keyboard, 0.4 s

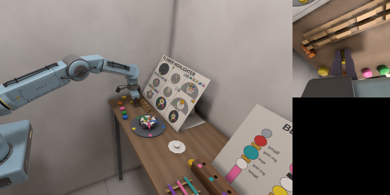R -58 578 935, 8 100 2, 27 0 -96, 8. Base. Camera 596, 2 51 86, 100 -3 0

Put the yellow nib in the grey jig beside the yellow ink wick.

> d5 r42 s30 i1 e21 j1 x2
